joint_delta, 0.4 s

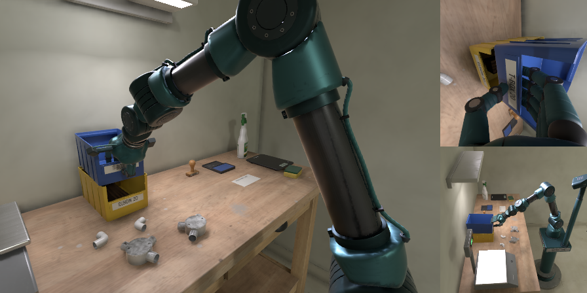R joints -17 19 106 16 10 12, 682 107 180, 72 -6 -69, 69 -5 73, 16, tips 0 -19 143, 35 15 146, 12 15 146, -12 15 146, -35 15 146. Camera 2 386 434, 66 -70 -27, -72 -69 2

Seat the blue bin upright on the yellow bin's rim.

R495454463500629483538t500479501i500520500m500520500r500520501l500520501
